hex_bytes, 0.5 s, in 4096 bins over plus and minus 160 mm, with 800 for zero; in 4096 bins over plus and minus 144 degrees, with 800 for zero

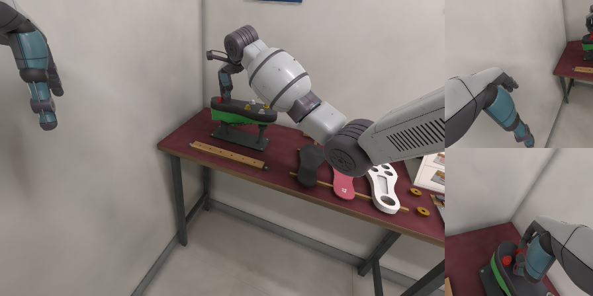R 23 338 839, 0 100 -1, -16 1 99, 2, tips 22 41 133, 27 72 135, 9 55 80. L -292 161 351, 0 100 0, 51 0 -86, 119, tips 21 13 152, 30 -130 154, 6 -130 154. Base. Camera 497, 2 58 82, 100 -4 0

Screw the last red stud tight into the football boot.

82081D7DF8017FD5C0F3F7FB7B780B7FC83280B8008008108008008008008008000008008008008008008008008008007FF800801
